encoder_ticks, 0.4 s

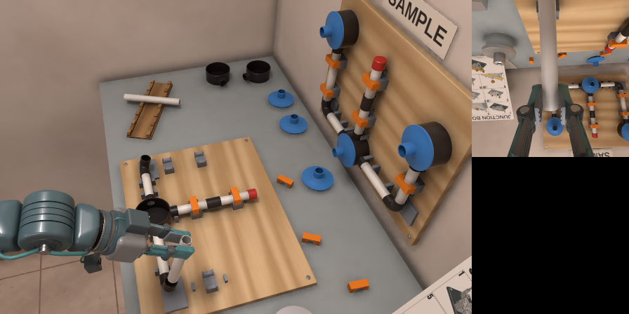R joints 7 89 11 12 10 -37 -11, 709 -56 1036, 79 1 -61, 0 100 2, 18. Torso joints 696. Base. Camera 682 -455 1662, 20 66 -72, 96 -28 1
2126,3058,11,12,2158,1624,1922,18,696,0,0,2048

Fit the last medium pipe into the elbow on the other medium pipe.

2127,3045,10,10,2161,1636,1919,9,696,0,0,2048
